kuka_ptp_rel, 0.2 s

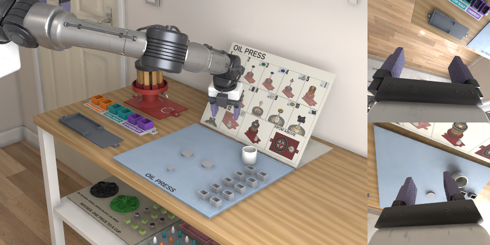R joints 35 87 -58 88 92 -52 -9, 424 -629 137, 26 5 -96, 14 -99 -1, 58. L joints 98 14 -81 113 101 -97 94, 378 -30 387, 0 0 -100, -12 -99 0, 94. Torso joints 461. Base. Camera -989 -1202 837, 80 41 -44, 46 -89 1

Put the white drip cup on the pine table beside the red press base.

R: PTP_REL {A1 -3.58, A2 1.50, A3 -2.04, A4 -5.45, A5 8.62, A6 6.64, A7 -10.85}
